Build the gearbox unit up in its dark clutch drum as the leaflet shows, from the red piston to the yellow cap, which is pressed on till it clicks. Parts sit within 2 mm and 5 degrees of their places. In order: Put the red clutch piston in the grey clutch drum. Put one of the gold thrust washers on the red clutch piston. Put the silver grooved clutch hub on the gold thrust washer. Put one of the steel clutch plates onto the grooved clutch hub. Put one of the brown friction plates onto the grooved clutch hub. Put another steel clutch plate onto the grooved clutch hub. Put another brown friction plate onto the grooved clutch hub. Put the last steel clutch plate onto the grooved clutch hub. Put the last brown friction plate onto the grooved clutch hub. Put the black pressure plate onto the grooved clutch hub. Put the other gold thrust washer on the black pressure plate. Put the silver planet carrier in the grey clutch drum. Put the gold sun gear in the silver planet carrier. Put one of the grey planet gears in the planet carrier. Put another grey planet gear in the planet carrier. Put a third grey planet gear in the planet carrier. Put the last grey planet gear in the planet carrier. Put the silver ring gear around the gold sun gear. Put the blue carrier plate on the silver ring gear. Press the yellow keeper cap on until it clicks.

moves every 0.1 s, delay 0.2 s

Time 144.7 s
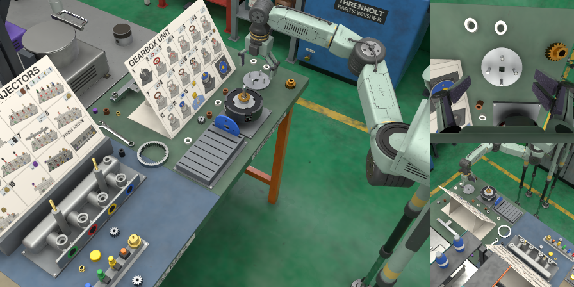C551 R532775564500600499585500448114e610727521

hold
hold
R499506500
R499512500500501500500
R499515500
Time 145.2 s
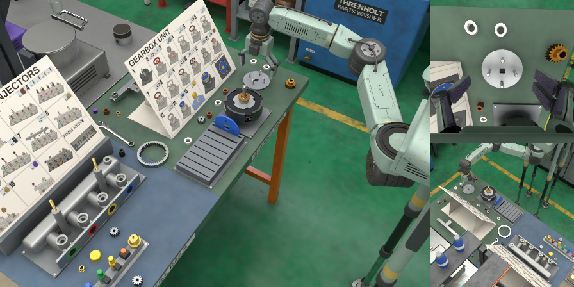C551 R532776565500600500585500448114e610727521

R500516500
R500515500
R500514500
R500512500e502501500
R500510500e502501500
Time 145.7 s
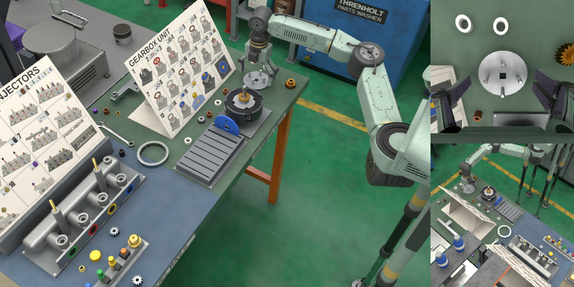C551 R532783565500600500585500447114e611731522

hold
hold
R500500500
R500500500500500500460
R500500500500500500460
R500500500500500500460
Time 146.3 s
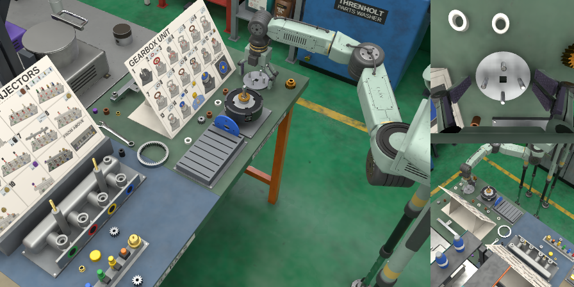C551 R532787565500600500585500447114e611732522

R500500500500500500460
R500500500500500500460
R500500500500500500490
R500500500500500500490
R500500500500500500490
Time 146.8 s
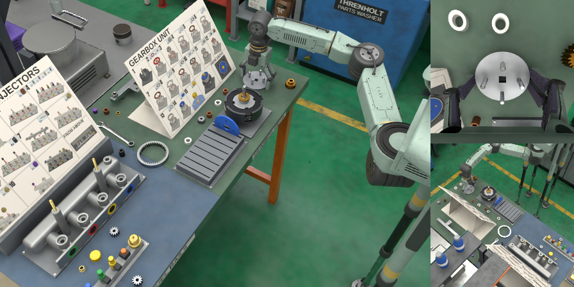C551 R532787565500600500585500447099e611732522

hold
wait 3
R500494500
R500486500
R499472499
R498460495
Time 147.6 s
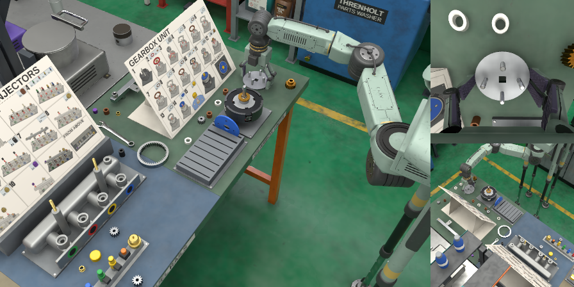C551 R532785565500600500585500447099e611731522

R496453485e497475493
R493450475e498471491
R491451467e497473491
R489454463e496476491
R488460459e495478491
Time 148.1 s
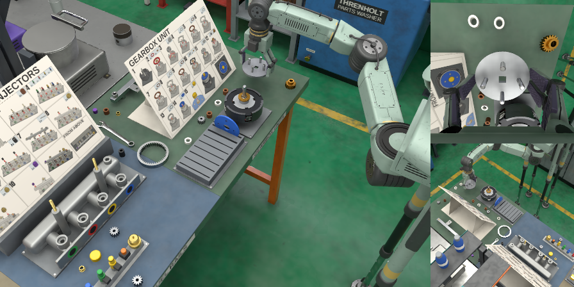C551 R530765559500600500585500447099e610721519

R487466454e494481491
R485477449500500500500e495484492
R485490449e494490495
R486500454e494495497
R490506465e495499499
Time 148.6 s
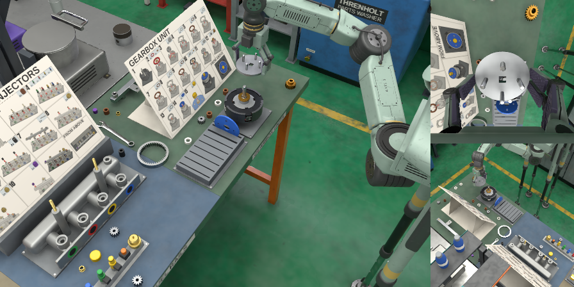C551 R523745535500600501585501447099e607709515

R494510479e498503501
R497512492e500505502
R499508498
R500502500
hold
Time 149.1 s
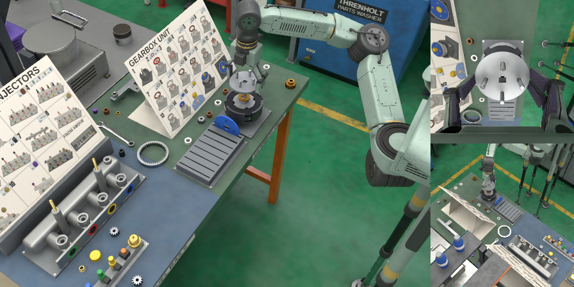C551 R518749519500600501585500447099e606709514

hold
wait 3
R500503500
R500506500
R500511500
R500516500
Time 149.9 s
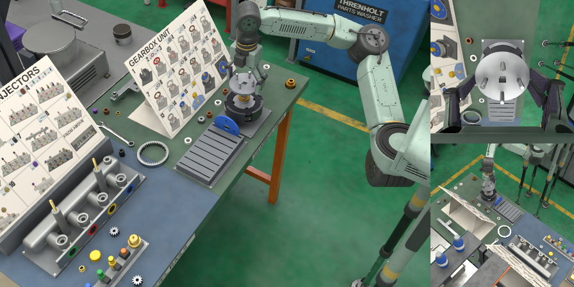C551 R518750519500600500585500447099e606710515

R500518500
R501518500e502506503
R500513500e501503502
R500508500e500503502
R500506500e500503501
